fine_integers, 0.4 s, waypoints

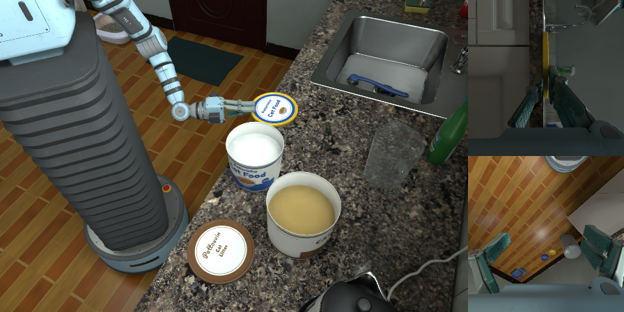R 552 -212 1126, 0 0 -100, 0 100 0, 120. L 187 565 915, 32 95 1, -1 -1 100, 8. Camera 976 303 1713, -60 15 -78, 30 95 -6
55244,-21235,112629,9,-31406,2,11995,18692,56473,91524,3279,20342,20516,832

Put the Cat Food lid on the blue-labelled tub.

55256,-21188,112641,9,-31407,6,11994,22485,53987,106377,3104,20058,20383,0
